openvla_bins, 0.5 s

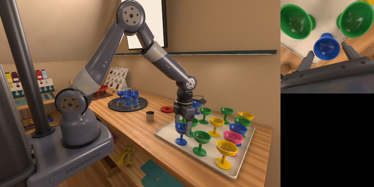R 206 164 622, 2 95 30, 21 29 -93, 84. Base. Camera 445, -2 -95 -30

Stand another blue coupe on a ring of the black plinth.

128 130 129 128 128 128 152 128 128 128
